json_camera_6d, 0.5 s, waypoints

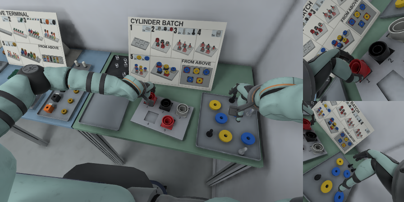R 266 13 516, 8 55 83, 11 -84 54, 81, tips 13 -10 103, 20 89 104, 5 90 105. L -8 -19 746, 8 54 84, -42 78 -47, 41, tips 13 -12 105, 17 -66 105, 3 -65 106. Base. Camera 661, -8 -55 -83
{"right": {"position": [0.266, 0.013, 0.516], "rotation": [-0.991, -0.049, 0.122, 0.108, -0.835, 0.539], "gripper": 0.081, "thumb": [0.013, -0.010, 0.103], "index": [0.020, 0.089, 0.104], "middle": [0.005, 0.090, 0.105]}, "left": {"position": [-0.008, -0.019, 0.746], "rotation": [0.904, 0.317, -0.288, -0.422, 0.777, -0.468], "gripper": 0.041, "thumb": [0.013, -0.012, 0.105], "index": [0.017, -0.066, 0.105], "middle": [0.003, -0.065, 0.106]}, "base": [0.000, 0.000, 0.000]}

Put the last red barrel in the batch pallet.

{"right": {"position": [0.266, 0.012, 0.516], "rotation": [-0.991, -0.050, 0.122, 0.108, -0.836, 0.539], "gripper": 0.081, "thumb": [0.013, -0.010, 0.103], "index": [0.020, 0.089, 0.104], "middle": [0.005, 0.090, 0.105]}, "left": {"position": [-0.007, -0.013, 0.754], "rotation": [0.903, 0.318, -0.288, -0.422, 0.776, -0.468], "gripper": 0.026, "thumb": [0.016, -0.051, 0.090], "index": [0.017, -0.038, 0.097], "middle": [0.004, -0.050, 0.102]}, "base": [0.000, 0.000, 0.000]}
